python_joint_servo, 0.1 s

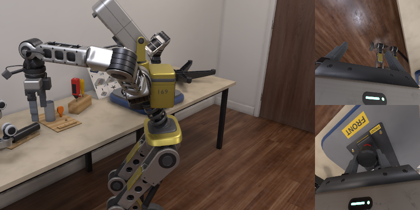R joints 65 131 -119 61 -47 60 161, -117 -715 822, 0 0 -100, 92 38 0, 51. L joints -13 127 24 95 126 -93 18, 388 382 1086, 0 0 -100, 0 -100 0, 110. Torso joints 340. Base. Camera 107 1427 1528, -10 -92 -38, -99 10 2
right.servo_j([1.133, 2.289, -2.078, 1.070, -0.820, 1.051, 2.814])
right.gripper.move(0.051)
left.servo_j([-0.234, 2.208, 0.419, 1.660, 2.198, -1.624, 0.320])
left.gripper.move(0.110)
torso.move(0.340)
base.move(0.000, 0.000, 0.000)

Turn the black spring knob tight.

right.servo_j([1.136, 2.290, -2.081, 1.068, -0.820, 1.052, 2.810])
right.gripper.move(0.064)
